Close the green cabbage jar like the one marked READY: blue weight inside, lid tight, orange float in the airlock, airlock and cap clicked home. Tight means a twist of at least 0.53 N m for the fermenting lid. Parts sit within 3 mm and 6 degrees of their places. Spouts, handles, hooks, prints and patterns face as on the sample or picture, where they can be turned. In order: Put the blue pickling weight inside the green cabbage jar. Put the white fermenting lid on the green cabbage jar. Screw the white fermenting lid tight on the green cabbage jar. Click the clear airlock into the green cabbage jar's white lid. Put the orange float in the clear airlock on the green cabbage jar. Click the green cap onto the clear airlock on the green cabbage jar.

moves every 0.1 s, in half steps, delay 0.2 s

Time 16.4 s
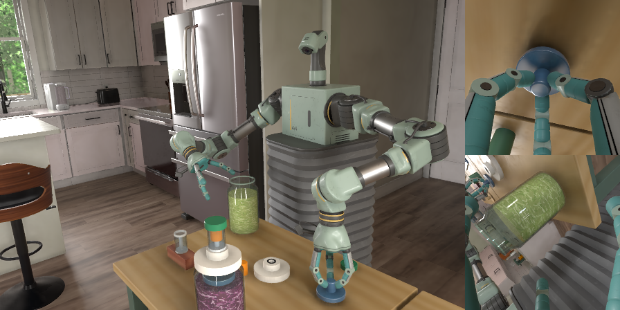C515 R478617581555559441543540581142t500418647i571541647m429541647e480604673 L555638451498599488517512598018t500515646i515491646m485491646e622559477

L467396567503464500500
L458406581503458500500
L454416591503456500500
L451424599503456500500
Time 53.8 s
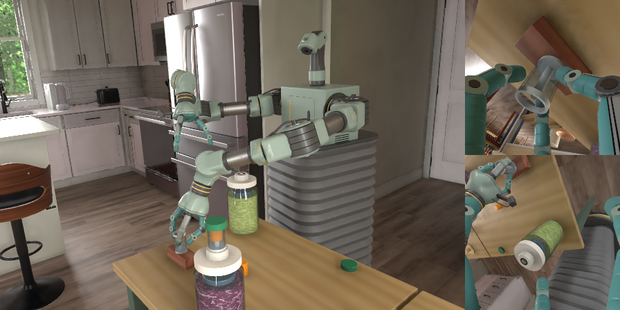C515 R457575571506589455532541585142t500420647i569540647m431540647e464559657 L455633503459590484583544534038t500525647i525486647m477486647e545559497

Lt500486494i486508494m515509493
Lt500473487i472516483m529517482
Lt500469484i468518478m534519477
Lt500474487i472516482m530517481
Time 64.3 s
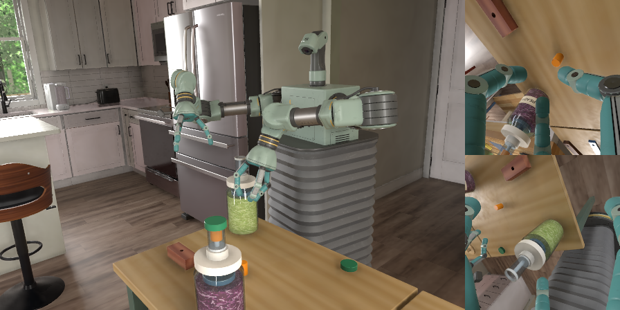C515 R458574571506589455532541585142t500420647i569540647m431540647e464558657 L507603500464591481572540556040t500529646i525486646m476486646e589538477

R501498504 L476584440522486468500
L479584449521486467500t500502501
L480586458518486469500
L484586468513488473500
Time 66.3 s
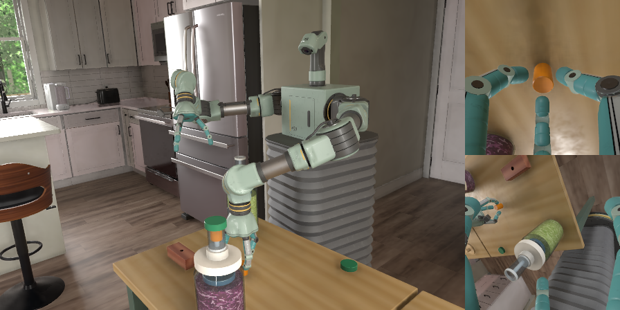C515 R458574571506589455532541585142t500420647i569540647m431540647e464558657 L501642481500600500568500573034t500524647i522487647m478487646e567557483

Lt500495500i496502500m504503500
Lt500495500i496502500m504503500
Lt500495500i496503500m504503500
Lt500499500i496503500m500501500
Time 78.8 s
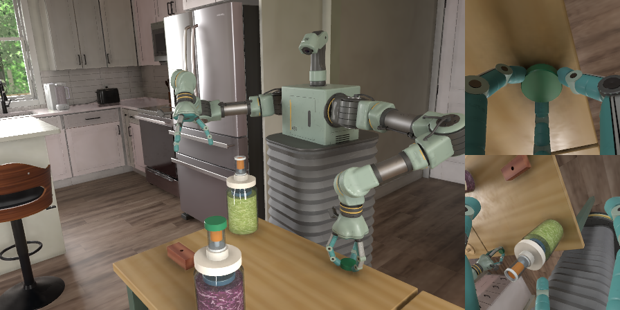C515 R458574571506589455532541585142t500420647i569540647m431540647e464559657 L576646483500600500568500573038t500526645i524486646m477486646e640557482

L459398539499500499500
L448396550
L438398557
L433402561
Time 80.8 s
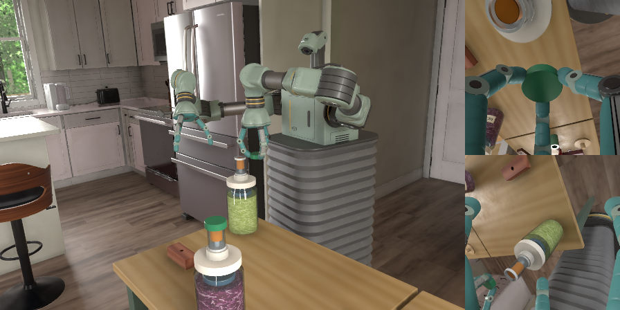C515 R458574571506589455532541585142t500420647i569540647m431540647e464558657 L513577541501600500568500573038t500526645i524486646m476487646e562522492

L456510550
L477518528
L493516510
hold
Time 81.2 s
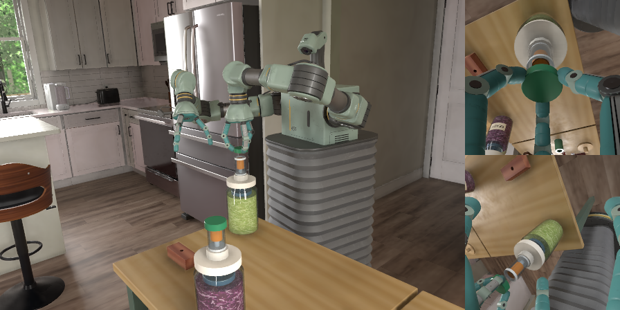C515 R457574571506589455532541585142t500420647i569540647m431540647e464558657 L503577552501600500568500573038t500526645i524486646m476487646e550521500

hold
hold
hold
hold
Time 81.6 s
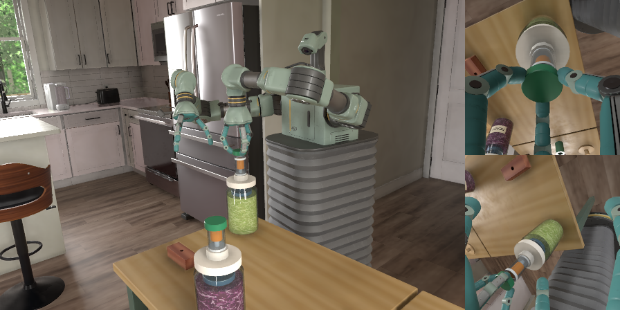C515 R458574571506589455532541585142t500420647i569540647m431540647e464558657 L503578552500600500568500573038t500526645i524486646m476487646e549522500

hold
L504498499i464522474m538522472
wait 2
L503498500
hold
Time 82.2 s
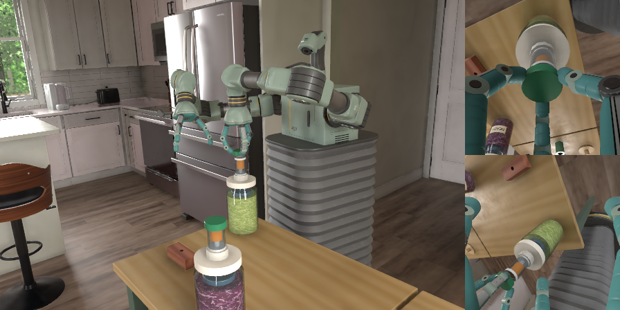C515 R457574571506589455532541585142t500420647i569540647m431540647e464558657 L503578552500600500568500573038t500526645i524486646m477486646e550522500

hold
L503506503
L504512504500500503500
L504518504
L504518502
L504518502
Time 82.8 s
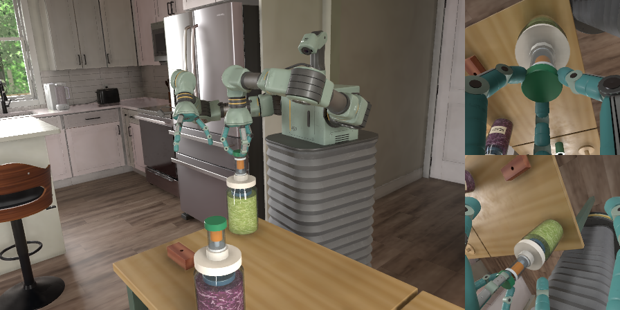C515 R457574571506589455532541585142t500420647i569540647m431540647e464558657 L503580552499600500568500573038t500526645i524486646m477486646e550524499

L504518502
L503518500
L503518500499500501500
L503520500
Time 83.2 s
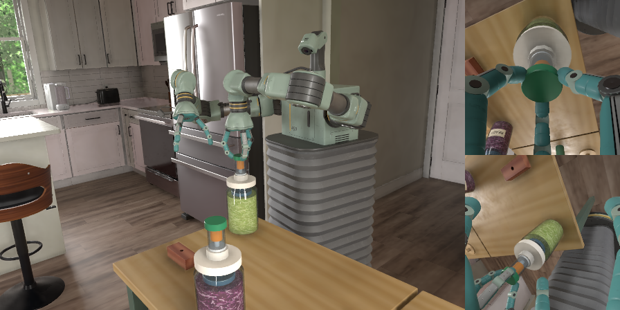C515 R458574571506589455532541585142t500420647i569540647m431540647e464558657 L503584552499600500568501573038t500526645i524486646m477486646e549526499

L503524500
hold
L501524499
hold
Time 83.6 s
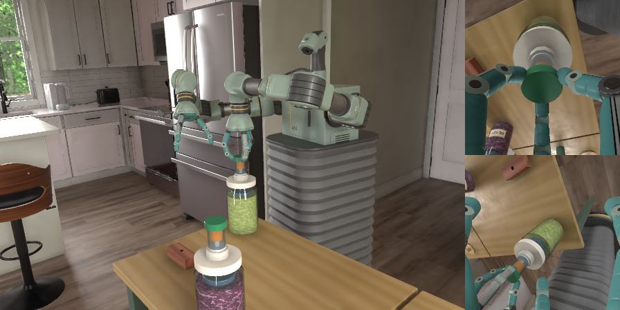C515 R458574571506589455532541585142t500420647i569540647m431540647e464558657 L503584552498600499568502573038t500526645i524486645m477486646e549526499

hold
L503526500
L503530500
L503534500
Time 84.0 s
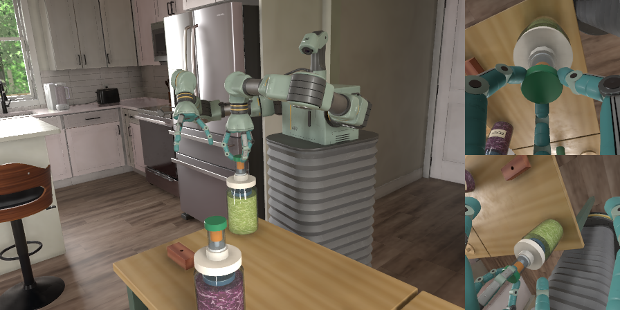C515 R458574571506589455532541585142t500420647i569540647m431540647e464559657 L503584552498600499568502573038t500526645i524486645m477486645e549526499

L503536500
hold
hold
hold
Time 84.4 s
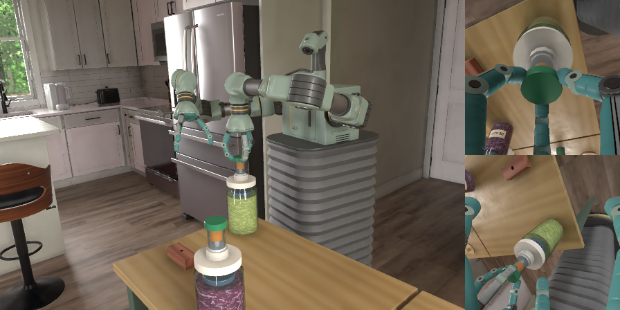C515 R458574571506589455532541585142t500420647i569540647m431540647e464559656 L503585552497600499568502573038t500525644i524485645m477485645e549527498

L501528499
L501520499
L501510499
L503502500
L503494500
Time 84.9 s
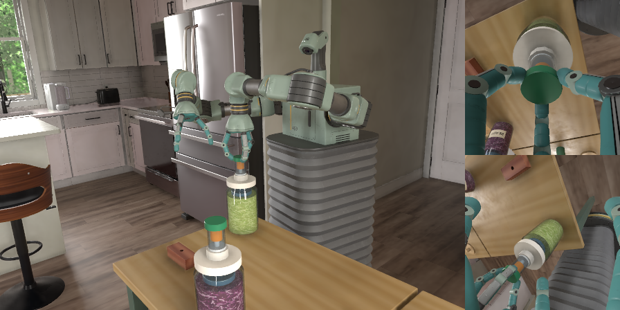C515 R458574571506589455532541585142t500420647i569540647m431540647e464559656 L503585552498600499568502573038t500526645i524486645m477486645e549526499

L503490500
L503490500
hold
hold
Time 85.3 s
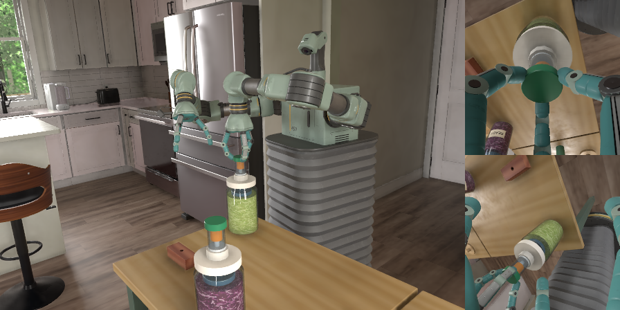C515 R457574571506589455533541585142t500420647i569540647m431540647e464558657 L503584552499600500568501573038t500526645i524486645m477486645e549525499

L504498502
L504498502500500500500
hold
hold
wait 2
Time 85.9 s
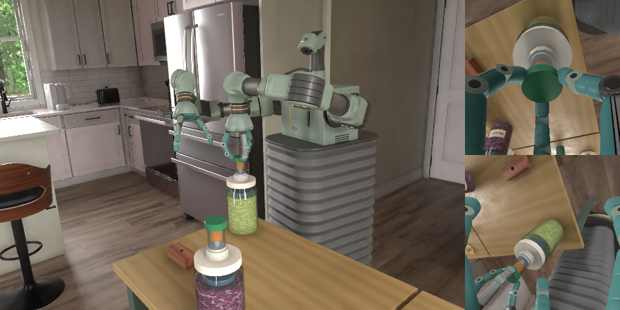C515 R457574571506589455532541585142t500420647i569540647m431540647e464558657 L503584552499600500568501573038t500526645i524486645m477486645e549526499

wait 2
Lt500478490i472516485m528517484
R503496500 Lt500493498i491505497m509505497
Lt500501500i501500500m499500500
L503498500t500502500i501499500m498499500
Lt500503500i502499500m498499500
L501496501t500504500i503499500m496498500
L501486501t500509500i507496500m493497500
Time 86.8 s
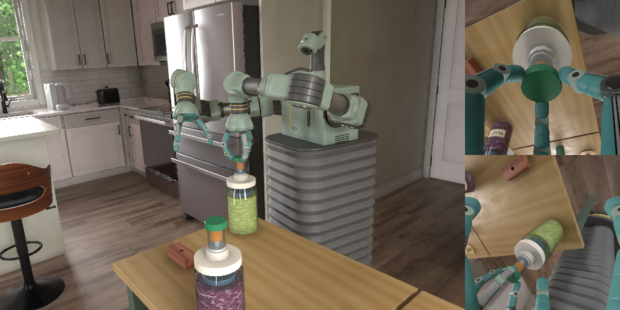C515 R457574571506589455532541585142t500420647i569540647m431540647e464558657 L503584552499600500568501573045t500529646i527484646m474484646e549525499

L504472502
L506462500t500505501
L513460499t500502501m498499501
L531464489498500504500
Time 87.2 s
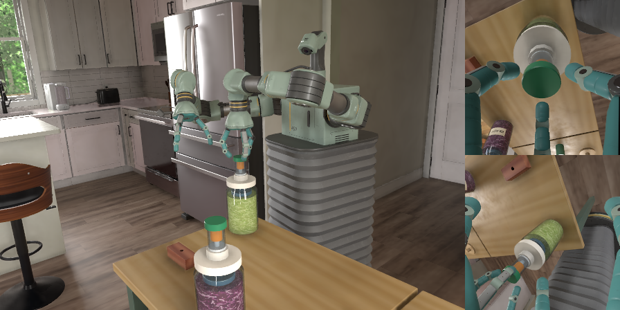C515 R457574571506589455532541585142t500420647i569540647m431540647e464558657 L503580552499600499568501573060t500538646i533481646m468481646e550523499

L556468480498500507500m499499500
L581472469497500511500i500500501
L598476464497500511500
L600478463497500511500
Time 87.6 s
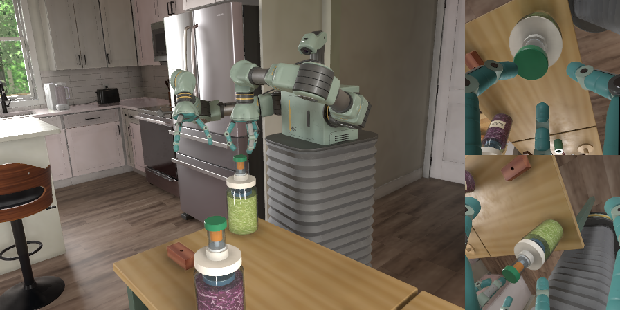C515 R457574571506589455532541585142t500420647i569540647m431540647e464558657 L511575549495600498568504573062t500539647i534480646m467480647e558520495

L590482467496500510500
L566484476
L544490486
L523492495
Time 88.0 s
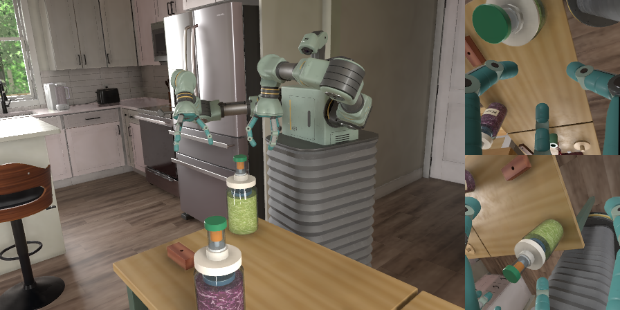C515 R458574571506589455532541585142t500420647i569540647m431540647e464558657 L527571543488599496568511573062t500539647i534480647m467480646e573519487

L508496500500500500500
hold
hold
hold
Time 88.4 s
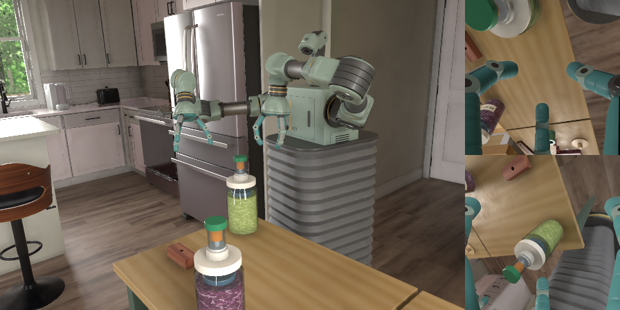C515 R457574571506589455532541585142t500420647i569540647m431540647e464558657 L530571542488599496568511573062t500539647i534480647m467480646e576519486

hold
hold
hold
hold
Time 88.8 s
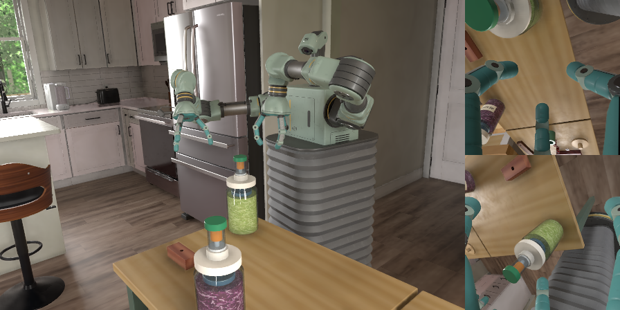C515 R458574571506589455532541585142t500420647i569540647m431540647e464558657 L530571542488599496568511573062t500539647i534480647m467480646e576519486

hold
hold
hold
hold
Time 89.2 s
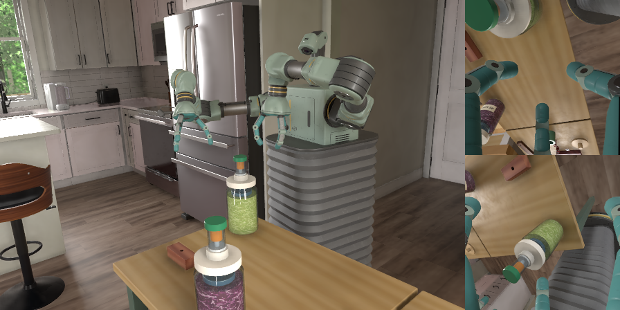C515 R458574571506589455532541585142t500420647i569540647m431540647e464558657 L530571542488599496568511573062t500539647i534480647m467480646e576519486

done
